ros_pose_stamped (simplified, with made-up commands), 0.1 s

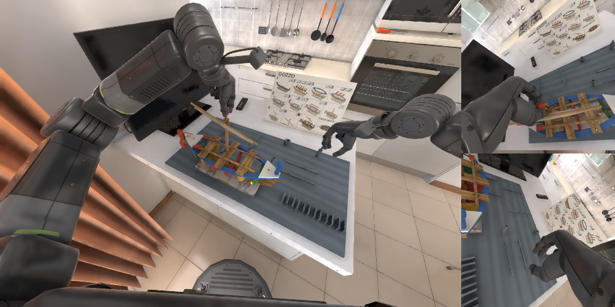R 453 -322 1113, 0 1 -100, 95 31 0, 23, tips 15 28 124, 23 66 125, 6 67 126, -10 40 66, -22 39 59. L 488 36 1232, 0 0 -100, -98 20 0, 10, tips 15 -33 124, 24 -57 126, 6 -59 125, -10 -42 59, -21 -40 54. Base. Head 3 47. Camera 72 2 1485, 68 3 -73, 5 -100 0
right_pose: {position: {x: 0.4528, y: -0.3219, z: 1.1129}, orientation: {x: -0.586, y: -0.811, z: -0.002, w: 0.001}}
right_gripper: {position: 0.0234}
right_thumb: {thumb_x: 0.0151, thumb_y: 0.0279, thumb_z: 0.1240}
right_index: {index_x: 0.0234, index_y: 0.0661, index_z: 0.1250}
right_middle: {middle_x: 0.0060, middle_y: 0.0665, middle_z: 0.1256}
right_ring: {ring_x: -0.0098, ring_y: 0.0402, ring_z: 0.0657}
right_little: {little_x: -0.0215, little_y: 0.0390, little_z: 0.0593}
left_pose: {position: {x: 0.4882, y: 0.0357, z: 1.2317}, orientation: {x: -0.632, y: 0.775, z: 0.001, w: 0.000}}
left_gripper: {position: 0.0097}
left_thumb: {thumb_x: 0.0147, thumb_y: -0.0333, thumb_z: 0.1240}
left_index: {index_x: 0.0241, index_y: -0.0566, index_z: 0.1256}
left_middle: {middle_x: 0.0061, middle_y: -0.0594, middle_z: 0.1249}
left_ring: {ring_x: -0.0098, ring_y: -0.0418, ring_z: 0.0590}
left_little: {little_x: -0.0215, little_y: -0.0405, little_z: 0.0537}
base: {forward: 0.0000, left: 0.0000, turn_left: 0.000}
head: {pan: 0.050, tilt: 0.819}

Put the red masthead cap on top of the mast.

right_pose: {position: {x: 0.4528, y: -0.3220, z: 1.1129}, orientation: {x: -0.586, y: -0.811, z: -0.002, w: 0.001}}
right_gripper: {position: 0.0236}
right_thumb: {thumb_x: 0.0152, thumb_y: 0.0276, thumb_z: 0.1241}
right_ring: {ring_x: -0.0098, ring_y: 0.0402, ring_z: 0.0658}
right_little: {little_x: -0.0213, little_y: 0.0390, little_z: 0.0594}
left_pose: {position: {x: 0.4867, y: 0.0359, z: 1.2297}, orientation: {x: -0.632, y: 0.775, z: -0.011, w: 0.002}}
left_gripper: {position: 0.0000}
left_thumb: {thumb_x: 0.0157, thumb_y: -0.0386, thumb_z: 0.1229}
left_index: {index_x: 0.0235, index_y: -0.0541, index_z: 0.1247}
left_middle: {middle_x: 0.0061, middle_y: -0.0565, middle_z: 0.1239}
left_ring: {ring_x: -0.0099, ring_y: -0.0420, ring_z: 0.0593}
left_little: {little_x: -0.0206, little_y: -0.0404, little_z: 0.0543}
head: {pan: 0.048, tilt: 0.818}
